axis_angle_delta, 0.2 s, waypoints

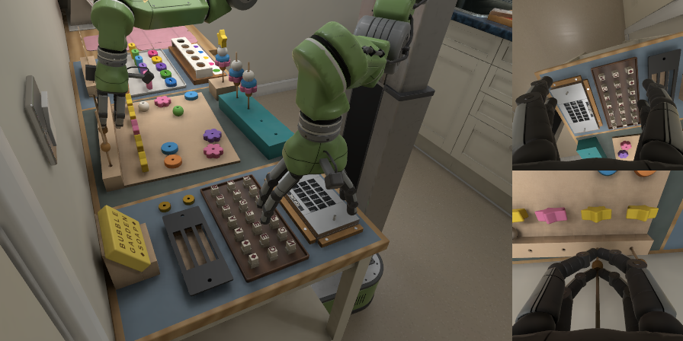R 654 -13 113, 25 1 -97, -3 100 0, 0, tips 18 -6 146, 18 6 146, -18 8 147, -18 -9 147. L 347 425 148, 0 0 -100, 98 -18 0, 126, tips 18 74 147, 18 -74 147, -18 -74 147, -18 74 147. Base. Camera 581 799 576, -27 -72 -64, -94 34 2

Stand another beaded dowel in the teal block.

right position: 0.0 -0.1 4.3; rotation: -0.18 0.92 -0.34 0.7; thumb: 0.0 0.1 -0.2; index: 0.0 -0.3 -0.2; middle: 0.0 -0.6 -0.3; ring: 0.0 0.6 -0.3
left position: 0.0 0.0 0.0
base: 0.0 0.0 0.0
